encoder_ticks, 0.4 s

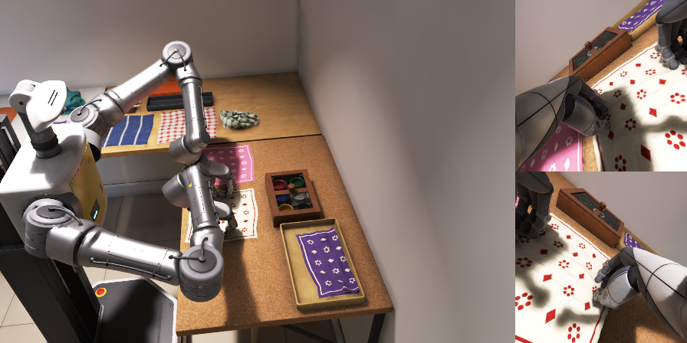R joints 73 37 -68 123 -135 99 -86, 494 -21 796, 1 0 -100, 100 -1 1, 11, tips 17 39 133, 25 69 135, 6 65 135, -11 63 131. L joints 99 59 -105 130 -131 66 -74, 503 155 796, 1 0 -100, -100 1 -1, 15, tips 16 -35 134, 25 -66 136, 7 -67 135, -12 -67 131. Torso joints 575. Base. Camera 543 -986 1805, 6 78 -63, 99 -11 -4
2880,2473,1274,3447,508,3176,1070,11,17,39,133,25,69,135,6,65,135,-11,63,131,3180,2720,852,3531,554,2798,1204,15,16,-35,134,25,-66,136,7,-67,135,-12,-67,131,575,0,0,2048

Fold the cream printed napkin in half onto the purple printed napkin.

2880,2470,1270,3450,502,3179,1074,12,16,37,134,25,67,135,6,65,135,-11,62,131,3176,2717,853,3538,544,2806,1214,5,17,-43,132,24,-61,134,7,-64,135,-12,-60,131,574,0,0,2048
